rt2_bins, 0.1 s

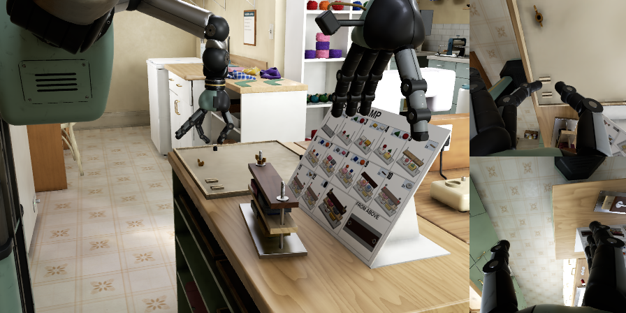R 455 -371 343, 0 0 -100, 0 100 0, 126, tips 0 -75 145, 23 74 147, 0 74 147, -23 74 147. L 430 402 125, -5 0 -100, 98 -18 -5, 20, tips 0 21 145, 23 -103 129, 0 -17 146, -23 -103 129. Base. Camera 96 -875 461, 29 91 -28, 95 -30 0

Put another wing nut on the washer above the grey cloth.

0 128 128 128 128 128 128 0 128 128 128 128 128 128 128 128 128 128 128 128 127 148 121 129 127 149 219 128 125 127 128 130 128 128 132 126 128 129 129 128 128 128
